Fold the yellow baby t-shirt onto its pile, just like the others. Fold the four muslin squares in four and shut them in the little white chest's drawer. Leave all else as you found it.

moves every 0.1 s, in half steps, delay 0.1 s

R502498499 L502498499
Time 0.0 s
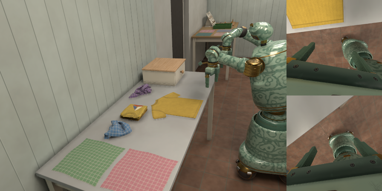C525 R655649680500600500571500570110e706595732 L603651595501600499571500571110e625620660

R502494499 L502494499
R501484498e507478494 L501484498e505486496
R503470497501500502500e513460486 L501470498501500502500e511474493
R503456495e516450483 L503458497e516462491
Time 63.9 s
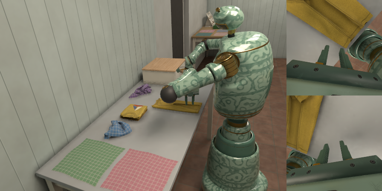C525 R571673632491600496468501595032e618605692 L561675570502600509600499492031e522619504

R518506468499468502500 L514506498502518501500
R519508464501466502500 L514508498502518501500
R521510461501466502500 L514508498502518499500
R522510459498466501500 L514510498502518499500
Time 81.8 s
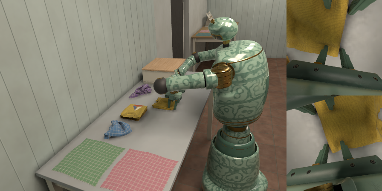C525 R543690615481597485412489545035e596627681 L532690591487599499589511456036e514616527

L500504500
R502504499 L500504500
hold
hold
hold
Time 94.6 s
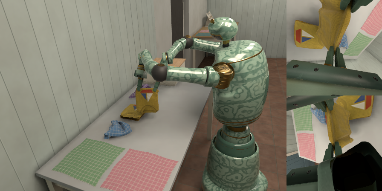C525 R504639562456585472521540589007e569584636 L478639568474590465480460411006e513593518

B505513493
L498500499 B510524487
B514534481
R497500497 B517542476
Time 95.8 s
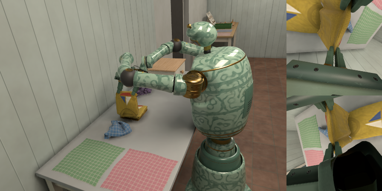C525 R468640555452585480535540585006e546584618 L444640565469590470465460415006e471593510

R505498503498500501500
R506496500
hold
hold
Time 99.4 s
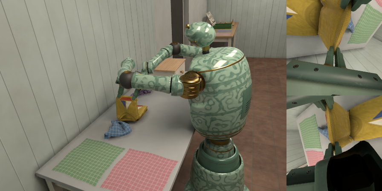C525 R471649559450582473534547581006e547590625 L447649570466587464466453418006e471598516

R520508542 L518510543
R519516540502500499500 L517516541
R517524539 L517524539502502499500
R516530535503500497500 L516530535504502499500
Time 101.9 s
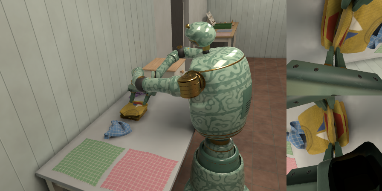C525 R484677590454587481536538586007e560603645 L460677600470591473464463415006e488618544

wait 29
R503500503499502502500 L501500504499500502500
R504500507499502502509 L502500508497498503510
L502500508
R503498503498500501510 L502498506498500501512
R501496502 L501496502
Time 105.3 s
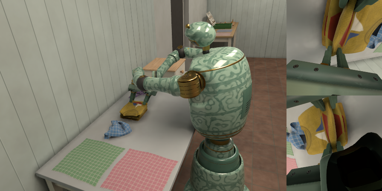C525 R485677591452586481536539585026e561603647 L460677602469591471465461415026e490618547

R504496505500500500500 L504496505
R506496513504500499500 L506496513504500499500
R509498518507500496500 L510498520510500497500
R510500522511500495500 L511498524511500495500
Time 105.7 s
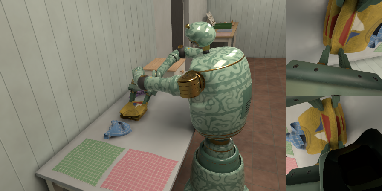C525 R486676593453586482536538585026e562602648 L461676604470591472465462414026e492618548

R511500526513500494500 L511500524513500494500
R511496526513500494500 L511498524513500494500
R509492525515500494500 L511492524513500494500
R509478518519500493500 L512476520517500493500
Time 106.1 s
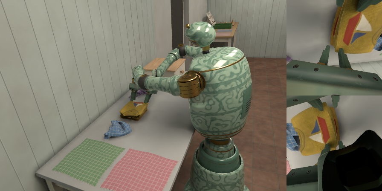C525 R488676598457589490537528588026e562598647 L463676609473594481463471411026e492617549

R508462514521500492504 L508460514521500492504
R504442505521500492500 L503440503521500492500
R501428498519500493504e489430468 L501426496519500493508
R498420492517500493500 L499420490517502493500
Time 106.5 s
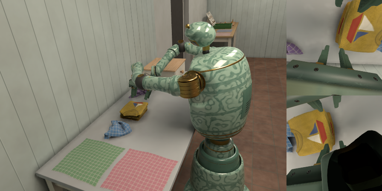C525 R489667601462592502539514591034e560587643 L464667611478597494462486408034e485613542

R497422488513500494500 L497422490513500494500
R498450492507500496500 L498450492507500496500
R499482498
hold
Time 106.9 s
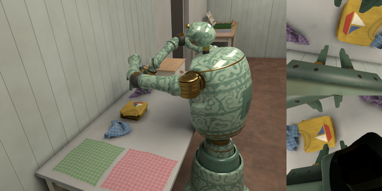C525 R488654599465593510539505592034e560579638 L464654610482598502461495408034e481608537

hold
hold
R502498499 L502498499
R506498507502498499500 L502496493500496500500
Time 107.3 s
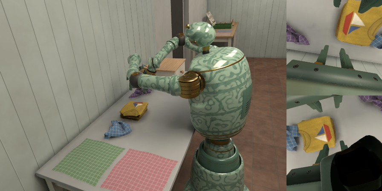C525 R488654599465593509539505592034e560579638 L464654610482598502461495408034e481608537

R511498518505492496500 L501492481501488498500
R517498524509486495500 L502490470501484496500
R518500528509482495500 L503488466500482494500
R519500532509480495500 L505488464500478494500
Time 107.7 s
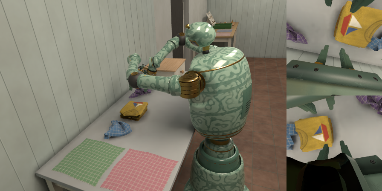C525 R491654603466594511533500595034e562578641 L464653606484599501469496405034e478607533

R522500535511480493500 L506486461502476493500
R523498537512480492500 L507486459502476491500
R523498539512478492500 L509486456500476492500
R522498544512476492500 L511486456500474492500
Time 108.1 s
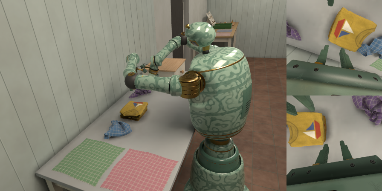C525 R496654612469594514515491598034e567579646 L465650596489599500488499401034e474604525

R523500546512476492500 L513486455502472491500
R525500545514474492500 L513488455502470491500
R525498545514474492500 L515490455502470491500
R523498548514474492497 L518492458502470491497
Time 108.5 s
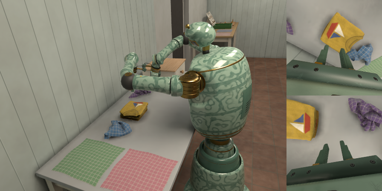C525 R501654622472594517496481598034e573580651 L467647587495600500510500400034e471601515

R524498549516474491500 L520494459501470489500
R522500550517474495500 L522498459500468492500
R518500551519474501500 L522498459500468494500
R515502554520472505500 L524498460501470496500
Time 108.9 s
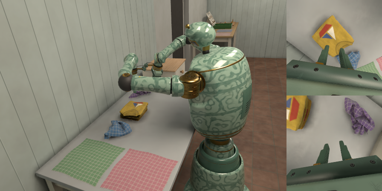C525 R505654632471593523476470592031e580581656 L471647579500600501532500405031e469598506

R511506555521472507500 L526500460501470498500
R509510556519474507500 L527498462501470498500
R507512556518474505500 L525498462501470498500
R503512557520474505500 L527500462501470498500
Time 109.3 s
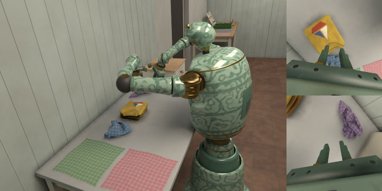C525 R507656644462588529460456581031e588586662 L477647571502600502552501415031e468596498

R499514556521474507500 L527500464501470498500
R496516555519476507500 L530500465501472496500
R496518553519476507500e531522514 L530498467501472496500
R493518552518478505500 L531498469501474498500
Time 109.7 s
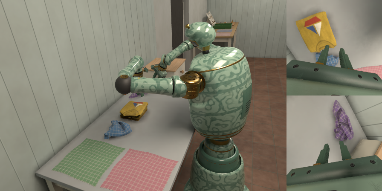C525 R507659655454583533450446567031e595592665 L482647564503600504567501426031e468595490

R493518550516478506500 L529500469501474498500
R492518548514478507500 L530500471501476498500
R492518548514480507500 L529498476501476498500
R491516544514482505500 L529498478501478498500
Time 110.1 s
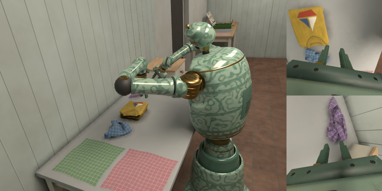C525 R505664665446577534442437552031e600597667 L488647558503600506580501440031e469593484

R490516540514482505500 L527500478501480498500
R492516538514482505500 L525500479501482498500
R493516535512484505500 L524500483501482498500
R495510526509490504500 L520500488499486498500
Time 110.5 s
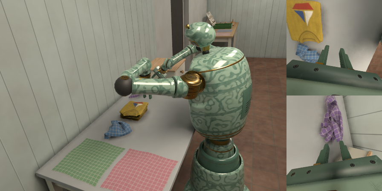C525 R503668675439572533438430535031e603601668 L494647553504600508589501454031e469592480

R497504513
L503498497
hold
hold
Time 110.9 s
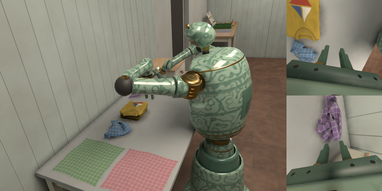C525 R503668676438571534438429533031e603601668 L495647552504600508590500456031e469591480

hold
R501508502501500502500 L500500500
R502520506502500506495
R503528512502502508500
R504532514505504509496
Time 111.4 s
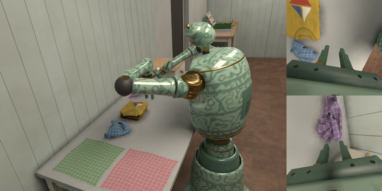C525 R503672678436568535440427533026e604605668 L495647553504600508590500456031e469592480

R502536514505504509500
R497538513505504511500
R493538514505504509500
R487534514
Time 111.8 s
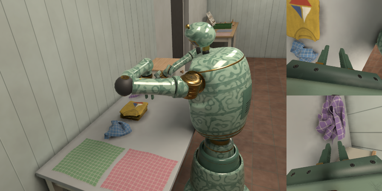C525 R503679680433563539446422532022e604613668 L495647553504600508590500456031e469592480

R481528515
R475522515501500502497e471510491
R475516513501500502497
R480512510
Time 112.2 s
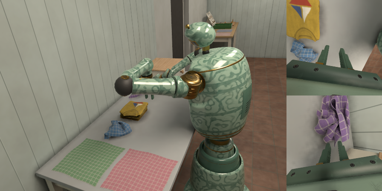C525 R498685684432561540447421531019e598616666 L495647553504600508590500456031e469591480

R489508507
hold
hold
hold
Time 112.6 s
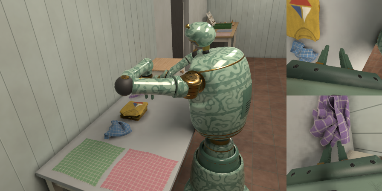C525 R496686685432562540447421532019e596616666 L495647553504600508590500456031e469591480

hold
hold
R501498498500500500491
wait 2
R500498500500500500497
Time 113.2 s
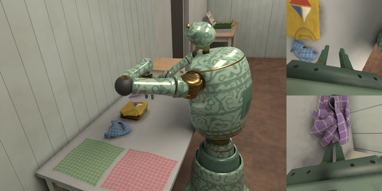C525 R496686685432562540447421532009e597616666 L495647553504600508590500456031e469591480

hold
R500500500500500500506
hold
hold
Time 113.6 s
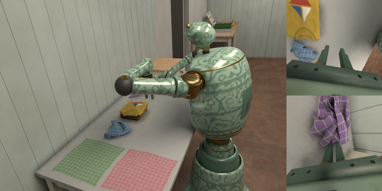C525 R496687685432562540447421532009e596616666 L495647553504600508590500456031e469591480

R502498499500500500495
hold
hold
hold
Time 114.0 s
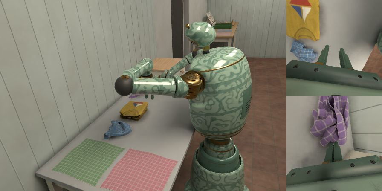C525 R496686685432562540447421532002e597616666 L495647553504600508590500456031e469591480

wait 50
R511484493
R519468487499500498500
R525458485499502496500
R524456483
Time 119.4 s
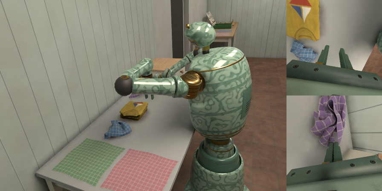C525 R500681683433563540446422532002e600613667 L495647553504600508590500456031e469591480

R522450482499500496500
R518444483499500496500
R514440482499502496500
R509438479497502497500
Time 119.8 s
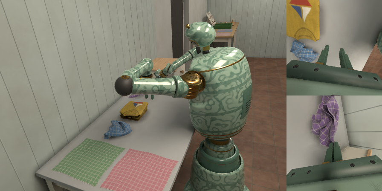C525 R504669679435565540444424534002e605606668 L495647553504600508590500456031e469591480

R504434478497502497500e506454500
R504430478499502496500
R502428477498502494500
R501426473496502495500
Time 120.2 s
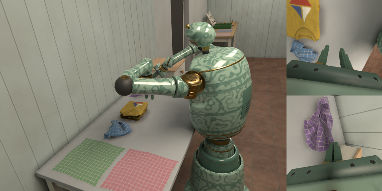C525 R504656674437567540443426535002e606597668 L495647553504600508590500456031e469592480

R500426469496502495500
R499426467
R501424465499502496500
R502424462496502495500e492448486 Le501500502
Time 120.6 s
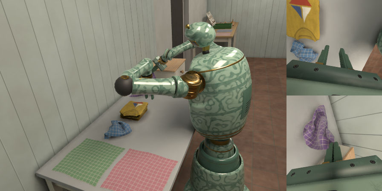C525 R504638667440570539441429538002e605588667 L495647553504600508590500456031e469592480

R505426457497502497500e489446482
R506428455499504496500
R507430450
R507432448497502497500
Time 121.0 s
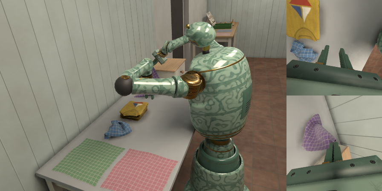C525 R505623657442572539440430540002e603577663 L495647553504600508590500456031e469591480

R508434446497504497500
R507438442
R509442440499502498500
R508446438499502496500
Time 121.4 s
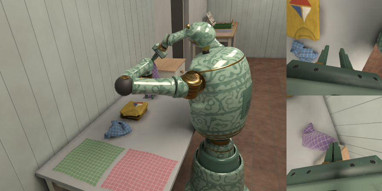C525 R506610644444573539440432542002e601567658 L495647552504600508590500456031e469591480

R509452435499504496500
R509456433
R511462435498502501500
R509466435498502501500
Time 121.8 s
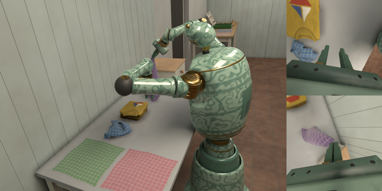C525 R508603632446574540440433544002e598557650 L495647552504600508590500456031e469591480

R510470437500502500500
R510472437
R510476439500502500500
R511480441e483478467
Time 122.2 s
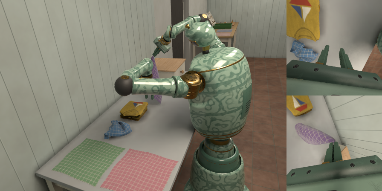C525 R509597619446574541441432545002e595549642 L495647552504600508590500456031e469591480

R510484445e481486474
R509486450499502498500e479488477
R508488452e479490477
R507490457e484490478
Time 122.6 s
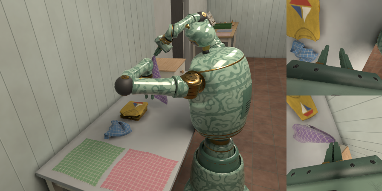C525 R511594608447574541441433545002e591546636 L495647552504600508590500456031e469591480

R505494474
hold
hold
R500500500
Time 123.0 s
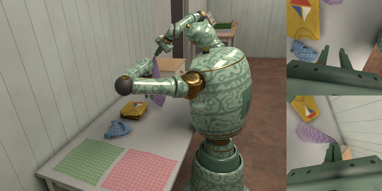C525 R512593605447574541441433545002e590545634 L495647553504600508590500456031e469591480

hold
hold
hold
hold
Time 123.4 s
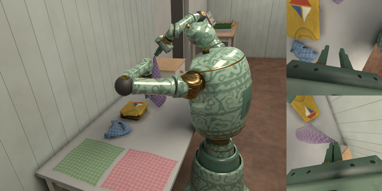C525 R512593605447574541441433545002e590545634 L495647552504600508590500456031e469591480

hold
hold
hold
hold
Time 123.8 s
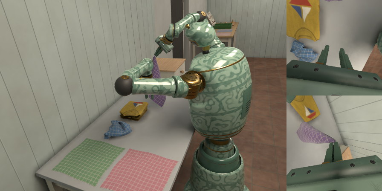C525 R511593605447574541441433545002e590545634 L495647552504600508590500456031e469591480

hold
hold
hold
hold
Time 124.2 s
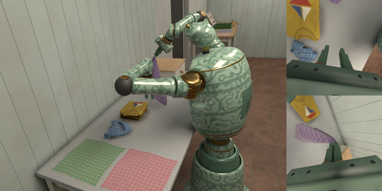C525 R511593605447574541441433545002e590545634 L495647552504600508590500456031e469591480

hold
hold
hold
hold
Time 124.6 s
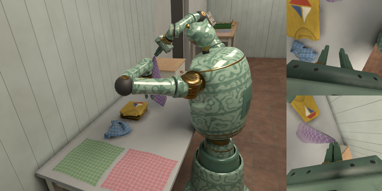C525 R511593605447574541441433545002e590545634 L495647552504600508590500456031e469591480

hold
hold
hold
hold
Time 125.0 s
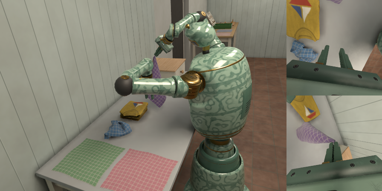C525 R511593605447574541441433545002e590545634 L495647552504600508590500456031e469591480

hold
hold
hold
hold
